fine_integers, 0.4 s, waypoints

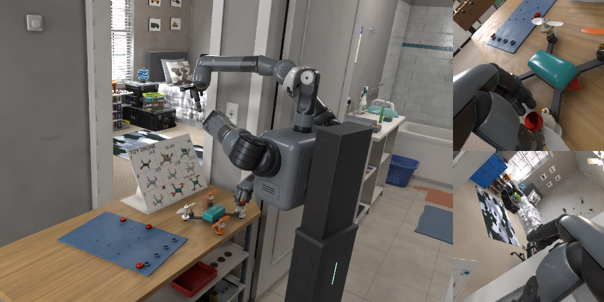R 685 -27 470, 24 -36 -90, 86 -36 37, 96, tips 17 -13 122, 29 106 123, 6 107 125, -18 107 121. L 354 -67 86, 2 -1 -100, 1 -100 1, 34, tips 17 -22 124, 26 -71 125, 6 -72 124, -13 -40 66. Base. Camera -689 1024 828, 70 -64 -32, -65 -75 8
68526,-2689,47004,22771,14478,173,9600,1686,-1272,12193,2906,10599,12348,560,10703,12460,-1797,10682,12107,35440,-6659,8632,31334,85,344,3355,1664,-2156,12385,2574,-7144,12508,560,-7178,12419,-1311,-4026,6648,0,0,0

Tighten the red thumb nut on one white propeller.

68520,-2648,46992,22769,14476,165,9600,1682,-1267,12195,2905,10594,12351,560,10697,12462,-1797,10676,12109,35478,-6266,8538,27838,14096,321,3320,1660,-2169,12385,2558,-7138,12510,560,-7141,12414,-1313,-4032,6660,0,1,3
